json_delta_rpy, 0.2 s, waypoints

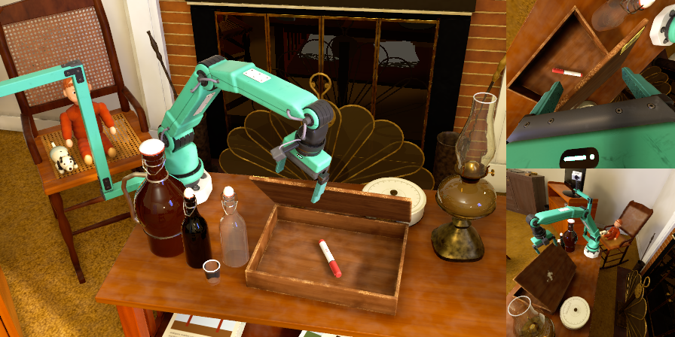R 477 124 283, -27 -7 -96, -93 -24 28, 110. Camera 1433 -479 1129, -73 37 -58, 49 87 -6

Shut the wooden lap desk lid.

{"arm": {"position": {"x": 31.9, "y": -30.6, "z": -37.5}, "rotation": {"roll": -0.1, "pitch": 7.5, "yaw": 0.0}}}
